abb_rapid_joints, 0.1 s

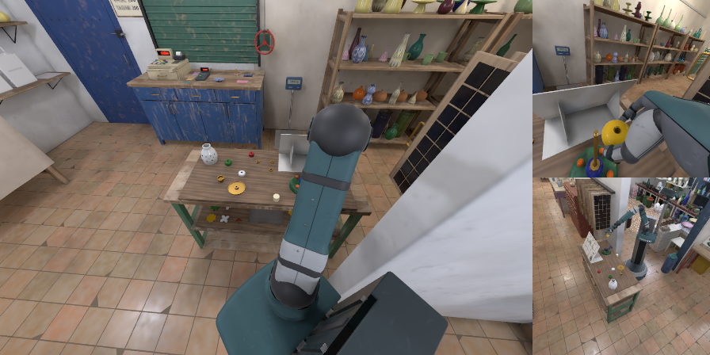R joints 58 21 111 2 44, 409 -495 307, 50 -1 -86, -3 -100 0, 31, tips 15 14 124, 15 75 125, 6 45 63. Torso joints 681. Base. Head -37 46. Camera 4 124 854, 56 -42 -72, -60 -80 0
MoveAbsJ [58.0,21.0,110.8,1.9,44.1], vmax, fine, tool0;
g_MoveTo 31.2;
Set_thumb [15.0,14.0,124.2];
Set_index [14.7,75.3,125.4];
Set_middle [6.1,44.9,62.9];
Set_torso [681.4];
Set_base [0.0,0.0,0.0];
Set_head [-36.9,46.0];

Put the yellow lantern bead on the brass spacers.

MoveAbsJ [57.5,21.8,109.8,2.2,44.1], vmax, fine, tool0;
g_MoveTo 15.9;
Set_thumb [15.4,28.1,122.4];
Set_index [16.2,61.7,123.3];
